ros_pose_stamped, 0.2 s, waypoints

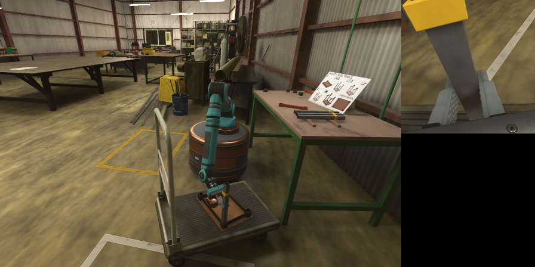R -26 -942 361, 47 -81 -34, -87 -50 0, 25. Base. Camera -163 -1858 1214, -1 91 -40, 100 1 1
pose: {position: {x: -0.0265, y: -0.9425, z: 0.3607}, orientation: {x: 0.710, y: -0.409, z: 0.497, w: 0.287}}
gripper: {position: 0.0247}
base: {forward: 0.0000, left: 0.0000, turn_left: 0.000}

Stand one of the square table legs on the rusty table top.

pose: {position: {x: -0.0258, y: -0.9424, z: 0.3613}, orientation: {x: 0.710, y: -0.409, z: 0.497, w: 0.287}}
gripper: {position: 0.0547}
base: {forward: 0.0000, left: 0.0002, turn_left: 0.000}
